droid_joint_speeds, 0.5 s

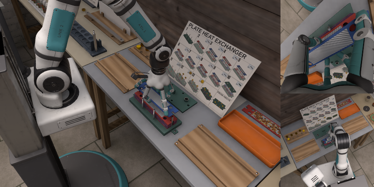R joints 8 15 130 0 35 -21, 449 -54 105, 0 0 -100, 98 21 0, 60, tips 0 -38 147, 101 -33 139, 23 31 146, -23 31 146, -106 -35 135. Torso joints 667. Base. Camera 50 -701 886, 31 63 -71, 90 -43 2

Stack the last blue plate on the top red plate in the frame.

[0.00, 0.17, 0.00, 0.00, -0.16, 0.01, 0.72, 0.000, 0.000, 0.000, 0.000, 0.000, 0.000, 0.000, 0.000, 0.000, 0.000, 0.000, 0.000, 0.000, 0.000, 0.000, 0.000, 0.000, 0.000, 0.000]
